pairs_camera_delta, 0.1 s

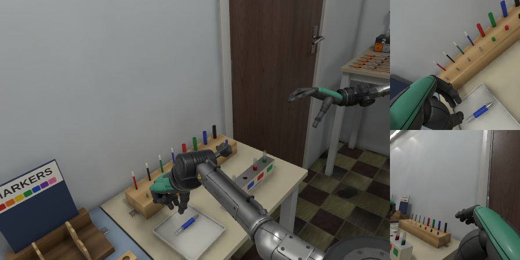R 371 -62 958, -73 69 1, -69 -73 -2, 96, tips 15 -12 123, 21 106 124, 4 106 125, -13 107 122, -28 104 102. L -45 192 709, 6 86 50, 67 34 -66, 13, tips 15 -33 124, 23 -61 125, 6 -61 125, -10 -41 66, -22 -40 59. Base. Camera 610, -10 -86 -51

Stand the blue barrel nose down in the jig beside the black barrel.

R: position x=+0 y=+0 z=+0 thumb thumb_x=+0 thumb_y=+0 thumb_z=+0 index index_x=+0 index_y=+0 index_z=+0 ring ring_x=+0 ring_y=+0 ring_z=+0 | L: position x=-1 y=+37 z=+16 rotation rx=-0.4 ry=-0.1 rz=-2.7 grip=+1 thumb thumb_x=+0 thumb_y=+0 thumb_z=+0 index index_x=+0 index_y=+0 index_z=+0 middle middle_x=+0 middle_y=+0 middle_z=+0 ring ring_x=+0 ring_y=+0 ring_z=+0 little little_x=+0 little_y=+0 little_z=-1 | base forward=+0 left=+0 turn_left=+0.0
